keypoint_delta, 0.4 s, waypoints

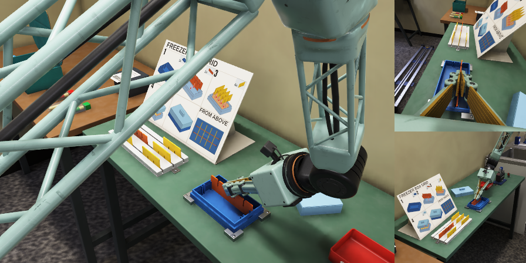R 89 627 708, -49 65 58, 76 0 65, 2. Base. Camera 688, 0 54 84, 100 0 0

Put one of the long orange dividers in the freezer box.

R500504500503501502497501496 B500500500
